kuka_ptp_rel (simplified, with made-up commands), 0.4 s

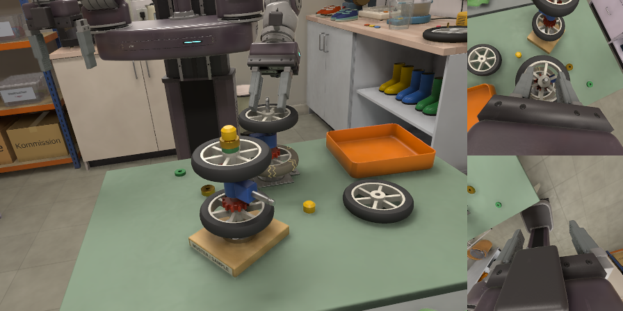R joints -6 7 16 124 0 33 7, 349 -156 261, 0 0 -100, 0 -100 0, 94. L joints 30 -3 66 109 129 35 9, 393 267 166, 63 -15 -76, -23 -97 0, 46. Torso joints 778. Camera 1057 308 394, -88 -16 -45, -13 99 -9

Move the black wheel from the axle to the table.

L: PTP_REL {A1 -0.19, A2 0.36, A3 0.80, A4 -0.75, A5 0.98, A6 0.16, A7 -0.79}
